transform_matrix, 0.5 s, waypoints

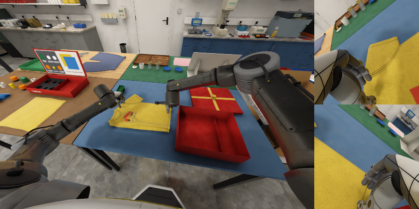R 662 10 34, 0 0 -100, 100 0 0, 32, tips 15 27 134, 25 75 135, 7 76 135, -11 76 131. L 661 376 35, -1 0 -100, -100 0 1, 32, tips 15 -27 134, 25 -74 135, 6 -75 135, -11 -76 132. Base. Head 9 46. Camera 136 14 626, 69 10 -72, 15 -99 0
right matrix: -0.005 1.000 -0.003 0.662 1.000 0.005 0.001 0.010 0.001 -0.003 -1.000 0.034; gripper: 0.032; thumb: 0.015 0.027 0.134; index: 0.025 0.075 0.135; middle: 0.007 0.076 0.135; ring: -0.011 0.076 0.131
left matrix: 0.000 -1.000 -0.007 0.661 -1.000 0.000 0.001 0.376 -0.001 0.007 -1.000 0.035; gripper: 0.032; thumb: 0.015 -0.027 0.134; index: 0.025 -0.074 0.135; middle: 0.006 -0.075 0.135; ring: -0.011 -0.076 0.132
base: 0.000 0.000 0.000
head: 0.149 0.799

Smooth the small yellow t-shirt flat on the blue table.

right matrix: -0.005 1.000 -0.001 0.662 1.000 0.005 0.001 0.010 0.001 -0.001 -1.000 0.023; gripper: 0.033; thumb: 0.014 0.026 0.134; middle: 0.006 0.076 0.135
left matrix: 0.001 -1.000 -0.005 0.660 -1.000 -0.001 0.001 0.376 -0.001 0.005 -1.000 0.023; gripper: 0.033; thumb: 0.014 -0.026 0.134; index: 0.025 -0.075 0.135
head: 0.148 0.799
